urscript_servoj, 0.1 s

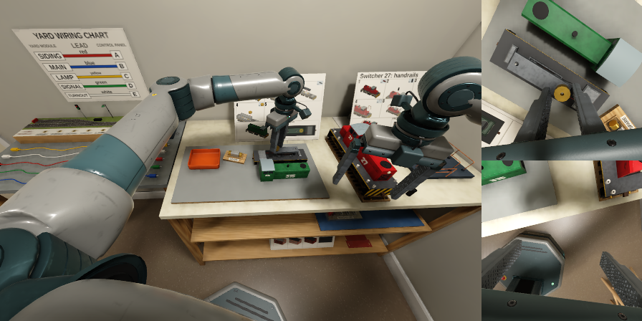R joints 99 44 -84 124 -78 96 -99, 486 -193 192, 0 0 -100, 0 -100 0, 128. L joints 87 19 -86 81 87 -92 -55, 677 63 89, 0 0 -100, -89 45 0, 35. Torso joints 643. Camera 132 26 568, 64 23 -73, 33 -94 0
servoj([1.7194, 0.7754, -1.4684, 2.1645, -1.3682, 1.6812, -1.7354]) # right
rq_move(0) # right
servoj([1.5223, 0.3268, -1.5080, 1.4133, 1.5160, -1.6081, -0.9522]) # left
rq_move(186) # left
set_torso([0.643])

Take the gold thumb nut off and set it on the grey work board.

servoj([1.7251, 0.7747, -1.4654, 2.1620, -1.3611, 1.6850, -1.7359]) # right
servoj([1.5425, 0.3295, -1.5327, 1.4227, 1.5302, -1.5915, -1.6073]) # left
set_torso([0.639])
